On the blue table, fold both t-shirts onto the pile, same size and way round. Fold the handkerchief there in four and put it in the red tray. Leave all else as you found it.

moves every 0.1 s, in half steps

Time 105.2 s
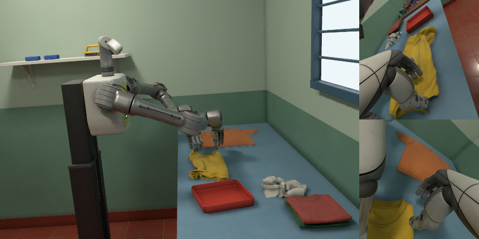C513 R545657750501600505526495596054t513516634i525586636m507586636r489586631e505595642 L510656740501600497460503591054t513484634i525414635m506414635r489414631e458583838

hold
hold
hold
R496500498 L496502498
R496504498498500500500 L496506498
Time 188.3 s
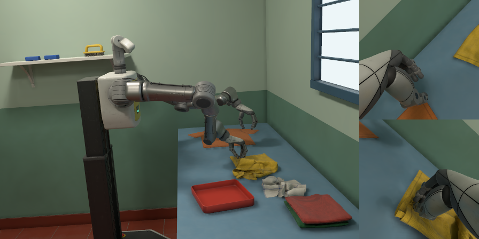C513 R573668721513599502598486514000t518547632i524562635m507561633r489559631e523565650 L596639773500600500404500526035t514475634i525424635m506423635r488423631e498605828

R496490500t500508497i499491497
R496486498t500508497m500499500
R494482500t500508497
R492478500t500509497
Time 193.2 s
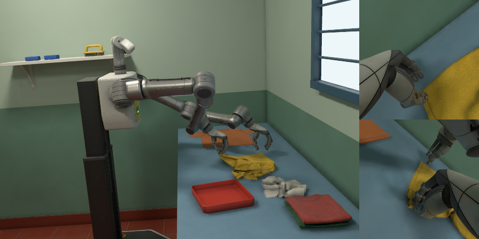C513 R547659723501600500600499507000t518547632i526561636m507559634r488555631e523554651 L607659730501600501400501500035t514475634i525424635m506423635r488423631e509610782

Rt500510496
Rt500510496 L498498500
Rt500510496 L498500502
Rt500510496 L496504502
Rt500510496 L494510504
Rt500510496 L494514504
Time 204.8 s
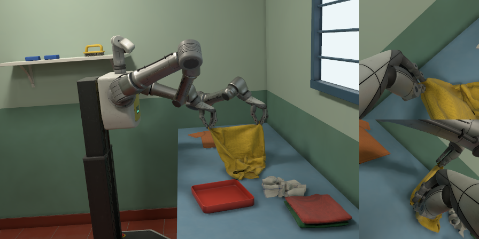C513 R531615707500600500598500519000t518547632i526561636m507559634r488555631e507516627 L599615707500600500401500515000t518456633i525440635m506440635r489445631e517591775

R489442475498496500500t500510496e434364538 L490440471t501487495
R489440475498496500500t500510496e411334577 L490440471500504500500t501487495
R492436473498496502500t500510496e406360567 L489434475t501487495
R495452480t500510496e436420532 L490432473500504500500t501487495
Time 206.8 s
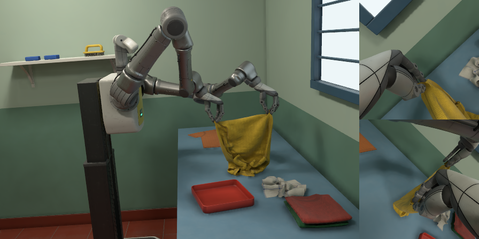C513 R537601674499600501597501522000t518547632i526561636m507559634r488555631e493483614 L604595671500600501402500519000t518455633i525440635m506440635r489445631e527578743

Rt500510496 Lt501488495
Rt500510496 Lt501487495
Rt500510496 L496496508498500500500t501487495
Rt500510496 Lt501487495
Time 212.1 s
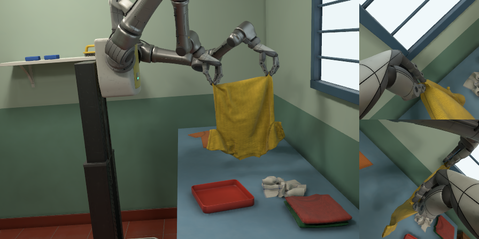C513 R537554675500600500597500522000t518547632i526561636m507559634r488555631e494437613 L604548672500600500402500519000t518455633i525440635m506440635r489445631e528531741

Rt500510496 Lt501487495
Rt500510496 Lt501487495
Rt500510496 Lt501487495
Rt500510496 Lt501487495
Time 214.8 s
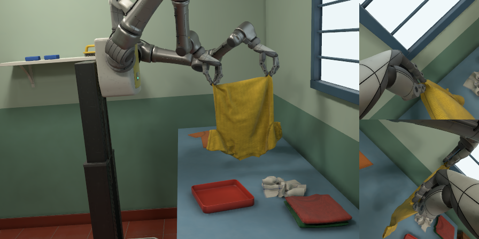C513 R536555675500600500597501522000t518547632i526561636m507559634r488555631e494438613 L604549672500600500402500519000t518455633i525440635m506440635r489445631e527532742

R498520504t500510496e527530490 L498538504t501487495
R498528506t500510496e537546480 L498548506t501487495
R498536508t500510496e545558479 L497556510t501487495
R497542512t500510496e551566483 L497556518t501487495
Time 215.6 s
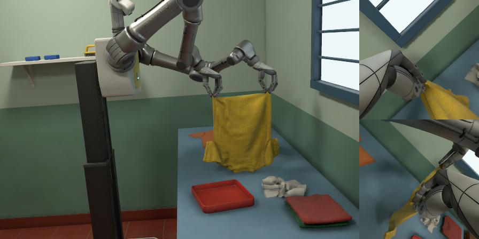C513 R536571681499600500597501522000t518547632i526561636m507559634r488555631e512459612 L604571680500600500402500519000t518455633i525440635m506440635r489445631e524547751

R496548542t500510496e546560533 L497550550500498500500t501487495
R496548542500498500500t500510496e545572523 L497550546t501487495
R496548542t500510496e540568530 L497550546500498500500t501487495
R497550544502498498500t500510496e536558542 L497550546500498500500t501487495
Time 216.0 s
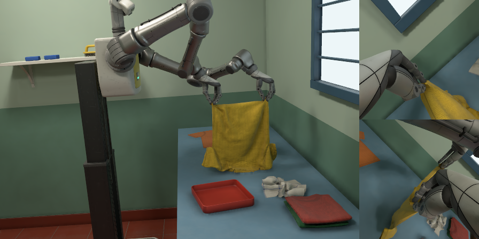C513 R536582690499600499597501523000t518547632i526561636m507559634r488555631e521472620 L604583690500600500402500518000t518455633i525440635m506440635r489445631e520555759

R497550548t500510496 L497548548500498500500t501487495
R497548552t500510496 L497548550500498500500t501487495
R497548552500498500500t500510496 L497548552500498500500t501487495
R495550550t500510496e521552551 L497548550500498500500t501487495
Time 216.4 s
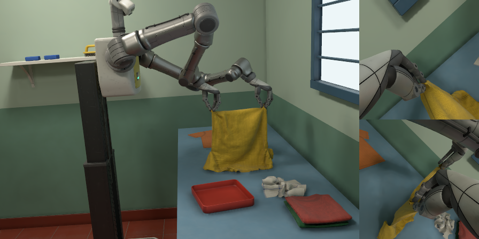C513 R536593700500600500597501524000t518547632i526561636m507559634r488555631e527483631 L603593701500600500401500516000t518455633i525440635m506440635r489445631e516562767

R497550550t500510496e517552555 L499546550500498500500t501487495
R497548550t500510496e513552553 L497546548500498500500t501487495
R497548550t500510496e511550549 L497548550t501487495
R497546550502498498500t500510496e507554549 L497548548500498500500t501487495
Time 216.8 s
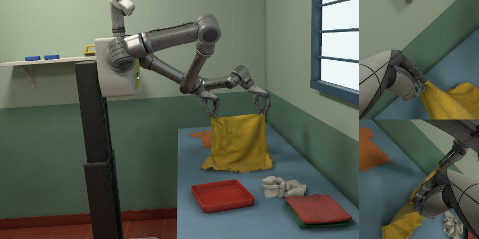C513 R536604711499600500597501525000t518547632i526561636m507559634r488555631e530493643 L603604711500600500401500515000t518455633i525440635m506440635r489445631e512567774

R495548550t500510496e505556546 L497548548t501487495
R497548548502498500500t500510496e504554538 L497548548500498498500t501487495
R497548546504496500500t500510496e500556536 L497546546500498498500t501487495
R497550544504496498500t500510496e500564526 L497548548500498500500t501487495
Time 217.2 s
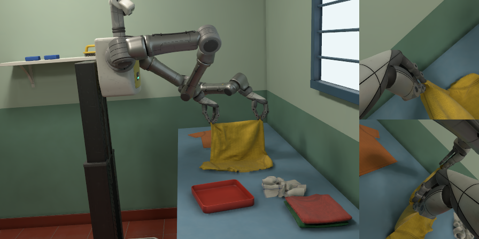C513 R535615722499600501596500526000t518547632i526561636m507559634r488555631e530505652 L603615722500600500401500514000t518455633i525440635m506440635r489445631e507571780

R497548544504496498500t500510496e500584508 L497548546500498500500t501487495
R497546546506498498500t500510496e496602494 L499548546t501487495
R495548544506498498500t500510496e491612487 L497548546500498500500t501487495
R498550542506496498500t500510496e487604489 L497548546t501487495
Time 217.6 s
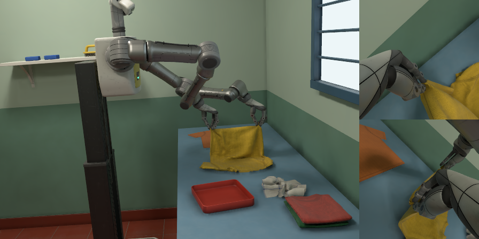C513 R535625732500600504596499528000t518547632i526561636m507559634r488555631e530524653 L603625732500600500401500512000t518455633i525440635m506440635r489445631e503574784

R498550542506496498500t500510496 L497548544500498500500t501487495
R497548546506498498500t500510496 L497548546t501487495
R497548546506498500500t500510496 L497546548500498498500t501487495
R497548546506496500500t500510496 L497548550t501487495
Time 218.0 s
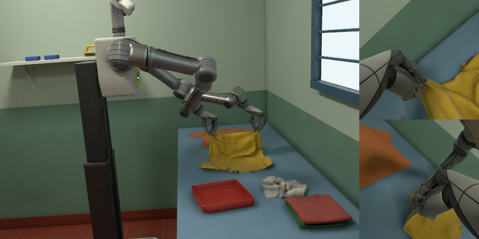C513 R535636742500600507595498530000t518547632i526561636m507559634r488555631e526539658 L603636742500600500401500511000t518455633i525440635m506440635r489445631e499577787

R497548546506496498500t500510496e476548535 L497546548500498498500t501487495
R497546546506498498500t500510496e474546539 L497546546500496500500t501487495
R497546546506498498500t500510496e470550534 L497546546t501487495
R499544546506496498500t500510496e465564524 L499544548t501487495
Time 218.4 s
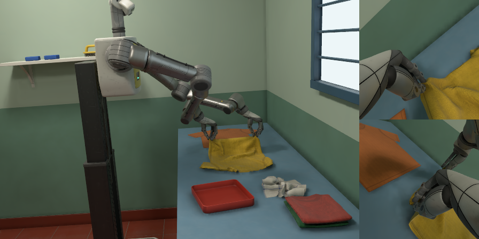C513 R535647753500599510595497532000t518547632i526561636m507559634r488555631e520549665 L603647753500600500400500510000t518455633i525440635m506440635r489445631e497579789

R499544548506496498500t500510496e455580515 L499544550t501487495
R499544548506498498500t500510496e445588515 L497542548502498498500t501487495
R499544548506496498500t500510496e439584520 L497542548t501487495
R499542548506496498500t500510496e434574528 L497540550t501487495
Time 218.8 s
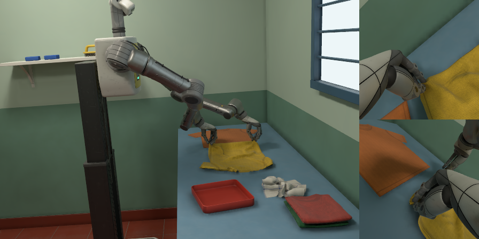C513 R535657764499599513594496535000t518547632i526561636m507559634r488555631e509565670 L603657764500600500400500509000t518455633i525440635m506440635r489445631e496580789

R499536544506496498500t500510496e436562532 L497534546t501487495
R498530536t500510496e442548533 L498526540t501487495
R498522526504498496500t500510496e454534529 L498518528500500500500t501487495
R499514516t500510496e467522522 L499512518t501487495
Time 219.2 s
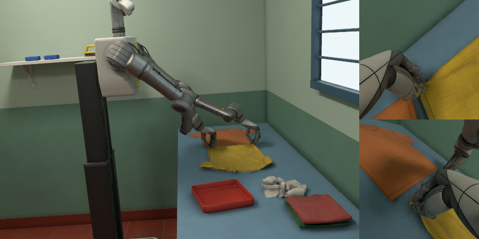C513 R534664773499599516593495537000t518547632i526561636m507559634r488555631e498575676 L603664773500600500400500509000t518455633i525440635m506440635r489445631e497579788

R500504506t500510496 Lt501487495
R498500500502500500500t500510496 L496498500t501487495
Rt500510496 Lt501487495
Rt500510496 Lt501487495
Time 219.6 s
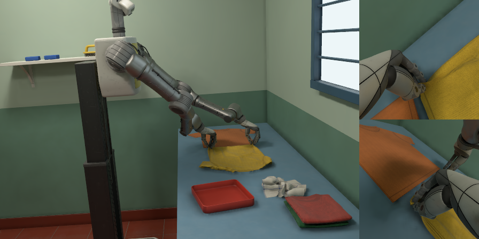C513 R535665774500599517593494537000t518547632i526561636m507559634r488555631e496577677 L603665774500600500400500509000t518455633i525440635m506440635r489445631e497579788

Rt500510496 Lt501487495
Rt500510496 Lt501487495
R498496496t500510496 L496496496t501487495
Rt500510496 L496496494t501487495
R498496496t500510496 Lt501487495
Rt500510496 Lt501487495
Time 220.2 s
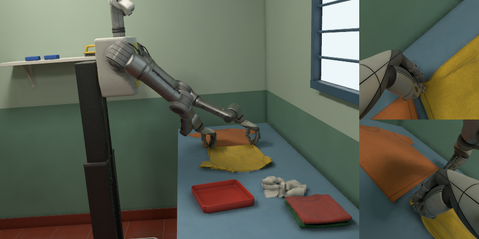C513 R535665773500599517593494537000t518547632i526561636m507559634r488555631e496577677 L603664773500600500400500509000t518455633i525440635m506440635r489445631e497579788

Rt500510496 Lt501487495
Rt500510496 Lt501487495
Rt500509496i498490496r500501500 Lt501487495
R494496498t499499499i499498498m500505500r500508501 Lt501487495
R492494498t497484502i499511500m500514502r500516500 Lt501487495
R492494498t496476502i499517500m500517501r501519500 Lt501487495
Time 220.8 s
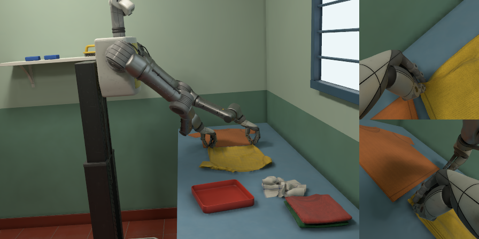C513 R534664773500599517593494537010t517540633i525565635m507568635r488566632e496577676 L603664773500600500400500509000t518455633i525440635m506440635r489445631e497579788

R492494498t496478502i500517501m500515501r501512499 Lt501487495
R492494498r500510500 Lt501487495
R492494498 Lt501487495
R492494500t500499500 Lt501487495
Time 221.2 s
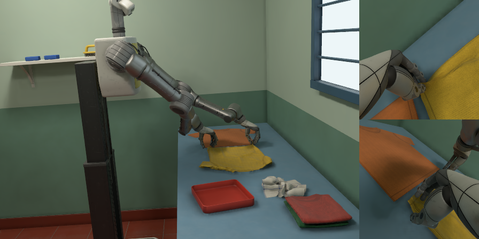C513 R533663773500599517593494537040t514523634i525578636m507579635r488578631e497577676 L603664773500600500400500509000t518455633i525440635m506440635r489445631e497579788

R490494499e490508499 Lt501487495
R490494497e488514497 Lt501487495
R492496496e490512497 Lt501487495
R494496498 Lt501487495
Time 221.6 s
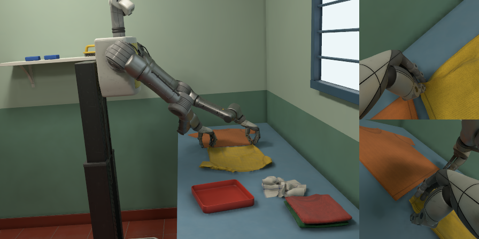C513 R531663773500599517593494537040t514523634i525578636m507579635r488579632e495579674 L603664773500600500400500509000t518455633i525440635m506440635r489445631e497579788

R492492498 Lt501487495
R492482496 Lt501487495
R493468490498502500500 Lt501487495
R493448482496504500500 Lt501487495
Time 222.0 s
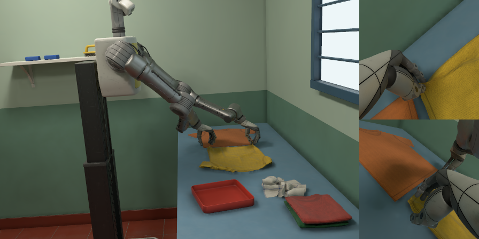C513 R530658772500599516593494536040t514523634i525578636m507579635r488579632e497578672 L603665773500600500400500509000t518455633i525440635m506440635r489445631e497579788

R494436474494506500500t500498500i500503500m500502500r500502500e538474472 Lt501487495
R498438468494506502500t499495500i500505500m500505500r500505500 Lt501487495
R502446464494504502500i500505500 Lt501487495
R508450460494504502500 Lt501487495
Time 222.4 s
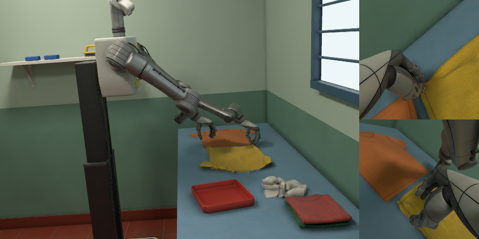C513 R531646765500599512594496533049t513519634i525583636m507583635r488583632e505574665 L603665773500600500400500509000t518455633i525440635m506440635r489445631e497579788

R511454455494504500500 Lt501487495
R515454449494506500500e530474462 Lt501487495
R519456445494506502500e532470460 Lt501487495
R523458443494506502500e529472458 Lt501487495
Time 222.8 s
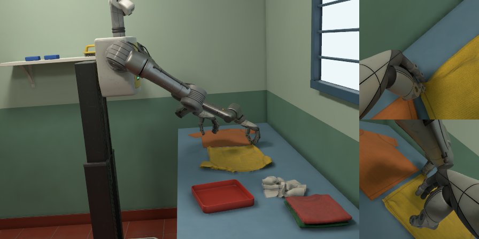C513 R535637755500600509596497529050t513518634i525584636m507584635r488584632e511569657 L603665773500600500400500509000t518455633i525440635m506440635r489445631e497579788

R528460442494504500500e527474456 Lt501487495
R530462440494504500500e525472453 Lt501487495
R525466447496504502500e520474459 Lt501487495
R514480469 Lt501487495
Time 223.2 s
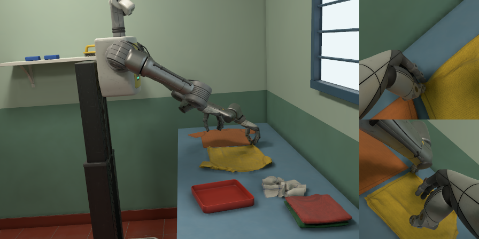C513 R541629743500600506597498526050t513518634i525584636m507584635r488584632e516563647 L603664773500600500400500509000t518455633i525440635m506440635r489445631e497579788

R503494488498502500500 Lt501487495
Lt501487495
Lt501487495
Lt501487495
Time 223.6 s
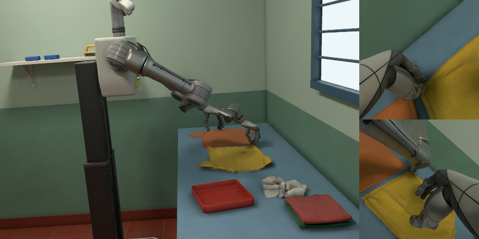C513 R541629743500600505597498525050t513518634i525584636m507584635r488584632e516563646 L603665774500600500400500509000t518455633i525440635m506440635r489445631e497579788

Lt501487495
R509488481498500500500 Lt501487495
R523476457496502500500 Lt501487495
R531468444496506500500 Lt501487495
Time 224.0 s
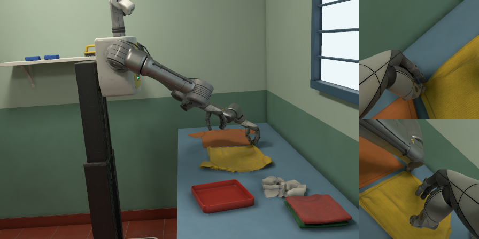C513 R544626738501600503597499524050t513518634i525584636m507584635r488584632e518561643 L603665773500600500400500509000t518455633i525440635m506440635r489445631e497579788

R534468442496506502500e516470459 Lt501487495
R531470446496504502500e516468463 Lt501487495
R531472450496506500500e514470465 Lt501487495
R533474450496506500500e510476467 Lt501487495
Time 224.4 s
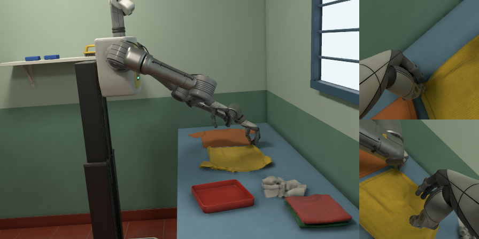C513 R552621727500600500598500520050t513518634i525584636m507584635r488584632e521555634 L603665773500600500400500509000t518455633i525440635m506440635r489445631e497579788

R535474450498506500500e506480464 Lt501487495
R537474452500506500500e506478464 Lt501487495
R539476452500506500500e506476466 Lt501487495
R541476452500508500500 Lt501487495
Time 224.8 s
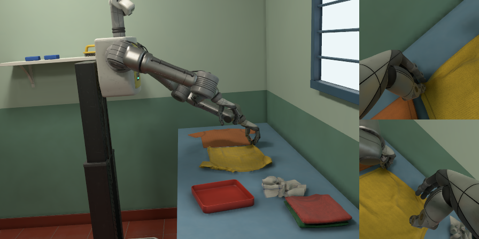C513 R561616717500600500599500516050t513518634i525584636m507584635r488584632e522551626 L603664773500600500400500509000t518455633i525440635m506440635r489445631e497579788

R543476452500508500500 Lt501487495
R543476454500506500500 Lt501487495
R545478453500506500500 Lt501487495
R549480453500506498500 Lt501487495
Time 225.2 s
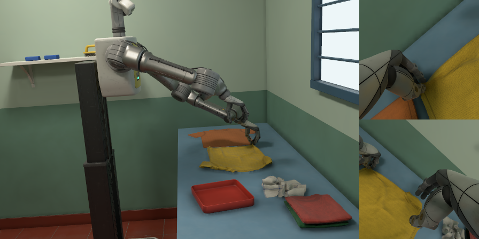C513 R571611707500600500599500511050t513518634i525584636m507584635r488584632e523546619 L603664773500600500400500509000t518455633i525440635m506440635r489445631e497579788

R551480455500508498500e505474482 Lt501487495
R551482455500508500500 Lt501487495
R553482455500506500500 Lt501487495
R555482457500506500500 Lt501487495
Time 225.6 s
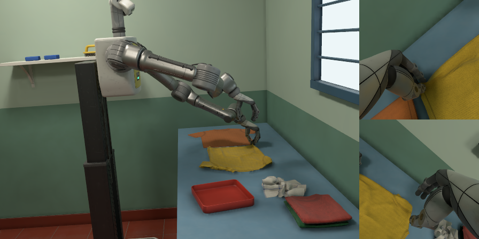C513 R583608698500600500600500506050t513518634i525584636m507584635r488584632e523542615 L603665773500600500400500509000t518455633i525440635m506440635r489445631e497579788

R557484457500506498500 Lt501487495
R553486459500506498500 Lt501487495
R546490465500506498500 Lt501487495
R538492474500506500500 Lt501487495
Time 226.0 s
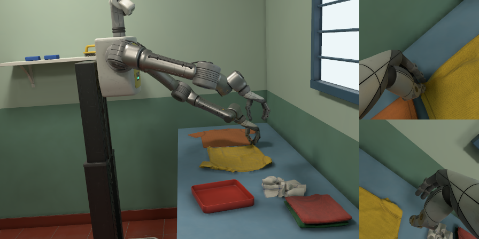C513 R594606691500600500600500501050t513518634i525584636m507584635r488584632e524539613 L603664773500600500400500509000t518455633i525440635m506440635r489445631e497579788

R527494482e506490508 Lt501487495
R513494489 Lt501487495
Lt501487495
L496496498t501487495
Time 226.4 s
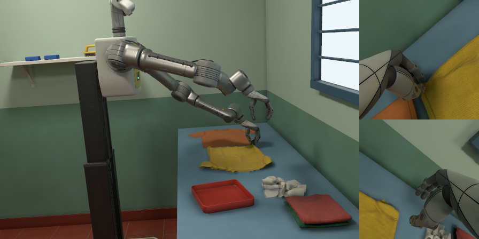C513 R597605689500600500600500501050t513518634i525584636m507584635r488584632e524537613 L603664773500600500400500509000t518455633i525440635m506440635r489445631e497579788

Lt501487495
Lt501487495
Lt501487495
R498500500 Lt501487495
Lt501487495
Lt501487495
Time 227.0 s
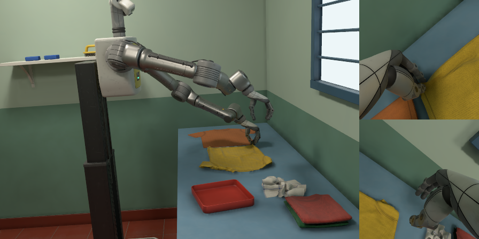C513 R597605689500600500600500500050t513518634i525584636m507584635r488584632e524538613 L603664773500600500400500509000t518455633i525440635m506440635r489445631e497579788

Lt501487495
Lt501487495
Lt501487495
Lt501487495
R496502500 Lt501487495
R496506500e502510506 Lt501487495e508500498
R498510498e502514506 L496494498t501487495e506504504
R498514498e502518504 Lt501487495e506510508
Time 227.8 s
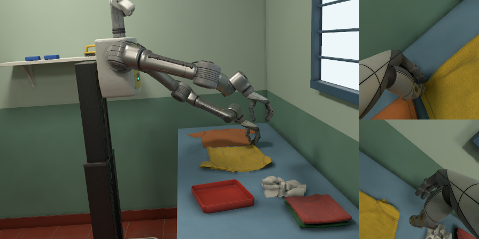C513 R597607689500600500600500500050t513518634i525584636m507584635r488584632e524539614 L603664773500600500400500509000t518455633i525440635m506440635r489445631e497580789

R498518498e502522506 Lt501487495e504514508
R496524500e502528506 Lt501487495e503520510
R498526500e502532506 Lt501487495e503522512
R498530498e502536506 Lt501487495e503524514
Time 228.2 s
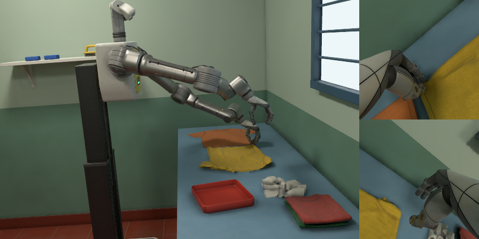C513 R597612689500600500600500501050t513518634i525584636m507584635r488584632e524545614 L603664773500600500400500509000t518455633i525440635m506440635r489445631e495584793

R498534498e502538504 Lt501487495e503524516
R496536498e502540504 Lt501487495e505526516
R496538500e502542506 Lt501487495e505528516
R498540498e502544506 Lt501487495e505528514
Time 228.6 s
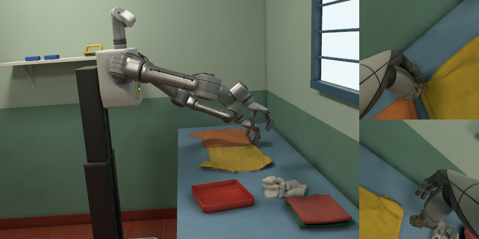C513 R597620689500600500600500500050t513518634i525584636m507584635r488584632e524553614 L603664773501600500400501509000t518455633i525440635m506440635r489445631e495590799

R498542498e500546506 L498496500t501487495e505526514
R496544498e500546506 Lt501487495e507526512
R496544500e500546506 Lt501487495e507526510
R498542500e500546506 Lt501487495e507526510
